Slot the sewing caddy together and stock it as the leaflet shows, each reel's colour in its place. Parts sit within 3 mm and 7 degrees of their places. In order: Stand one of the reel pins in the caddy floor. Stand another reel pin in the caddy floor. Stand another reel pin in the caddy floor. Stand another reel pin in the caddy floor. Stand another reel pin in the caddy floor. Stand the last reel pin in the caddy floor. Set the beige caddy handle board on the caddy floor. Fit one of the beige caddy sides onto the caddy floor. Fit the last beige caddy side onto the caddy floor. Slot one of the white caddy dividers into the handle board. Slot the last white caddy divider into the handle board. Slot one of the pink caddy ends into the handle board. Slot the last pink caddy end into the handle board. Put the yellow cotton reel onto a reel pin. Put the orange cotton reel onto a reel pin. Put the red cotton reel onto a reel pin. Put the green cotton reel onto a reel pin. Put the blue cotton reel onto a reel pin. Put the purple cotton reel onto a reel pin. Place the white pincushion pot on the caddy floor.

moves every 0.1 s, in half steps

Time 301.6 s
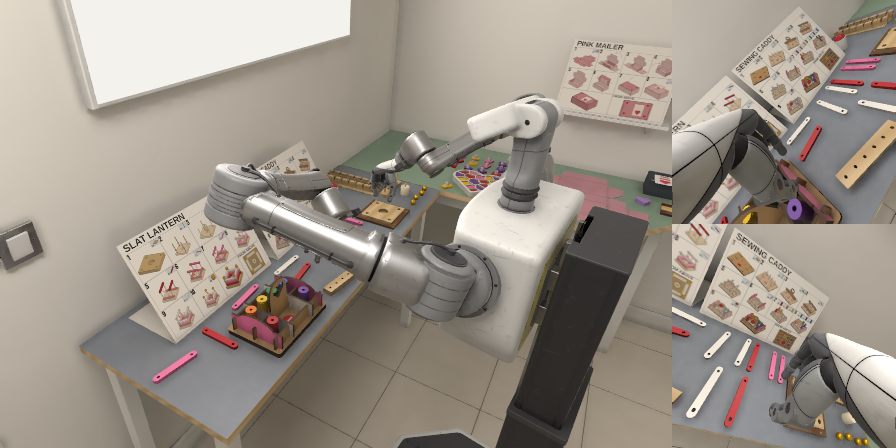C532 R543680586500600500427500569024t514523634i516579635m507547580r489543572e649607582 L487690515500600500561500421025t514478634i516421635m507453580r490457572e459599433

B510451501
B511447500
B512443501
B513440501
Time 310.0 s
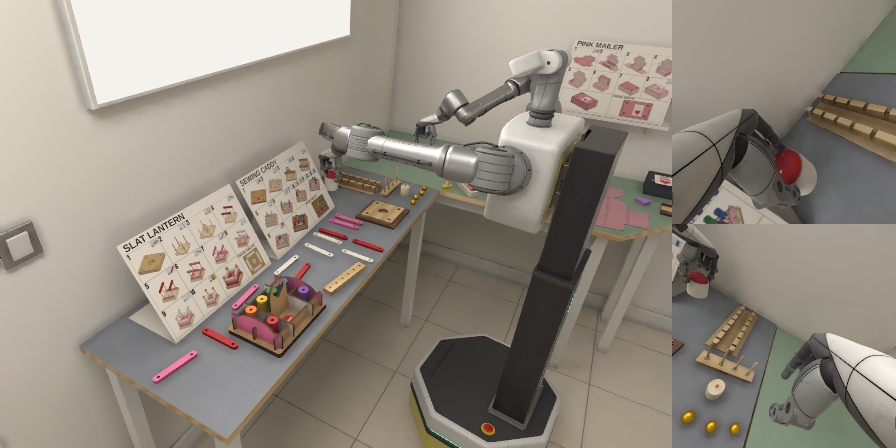C532 R598680703500600500426500567024t514523634i516579635m507547580r489543572e703607698 L500705676500600500563500422034t513485634i517419635m507451568r489453560e526629573

hold
Lr500501502
Lr500502502
hold
Lr500502501
Lr500502501
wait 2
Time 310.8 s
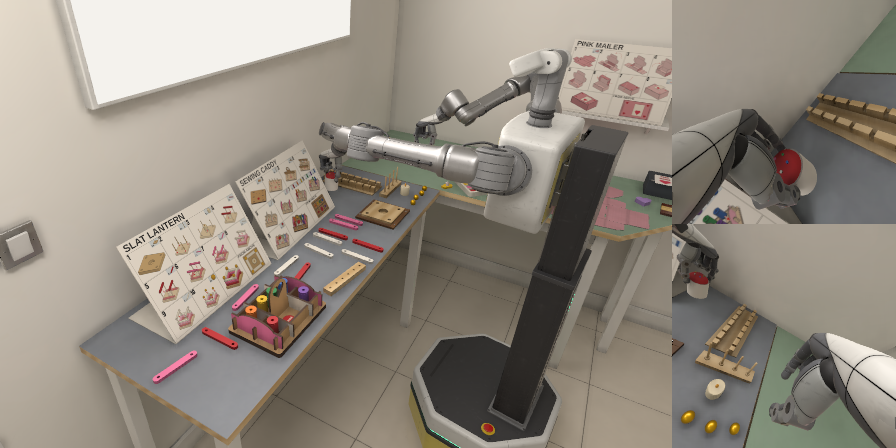C532 R598680703500600500426500567024t514523634i516579635m507547580r489543572e703607698 L500705676500600500563500422034t513485634i517419635m507451568r489458565e526629573

hold
L501472496
L502444492500496500500
L507428475500490500500
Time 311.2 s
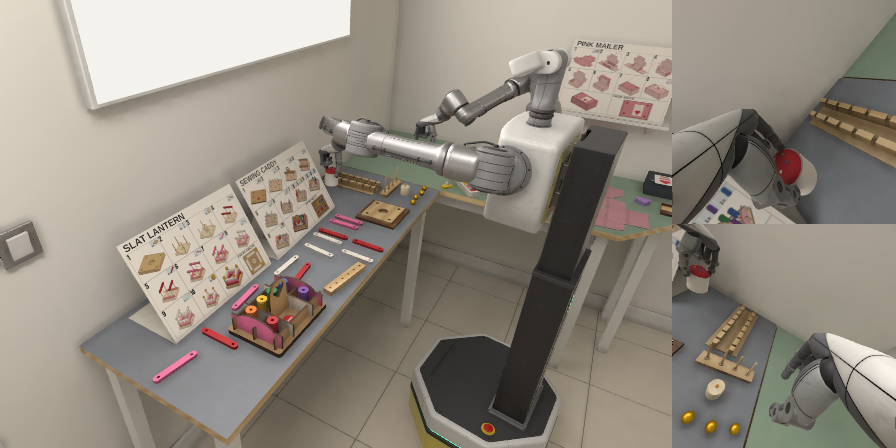C532 R598680703500600500426500567024t514523634i516579635m507547580r489543572e703607698 L500698675500600500565500424034t513485634i517419635m507451568r489458565e525625572

L511426451500482500500
L513434427500478500500
L514446409500476500500
L515458398498474499500
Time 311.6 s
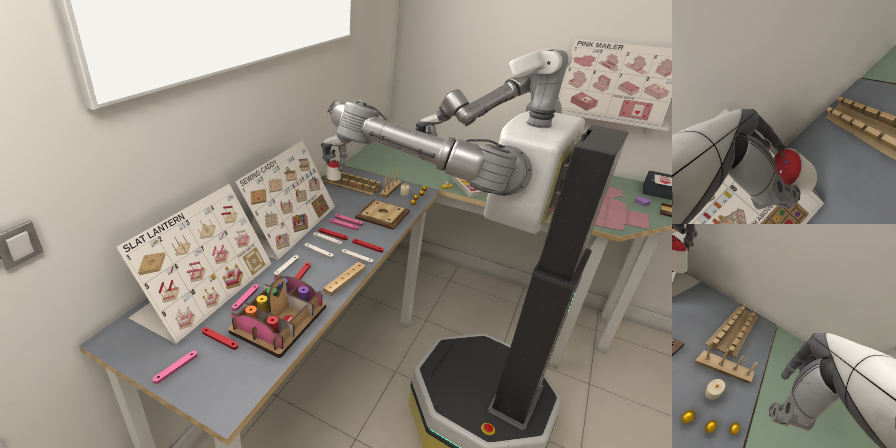C532 R598680703500600500426500567024t514523634i516579635m507547580r489543572e703607698 L503685659499600501576502436034t513485634i517419635m507451568r489458565e519608560

L513468396499474498500
L510474393499474498500
L508478390496474499500
L508482392496476499500
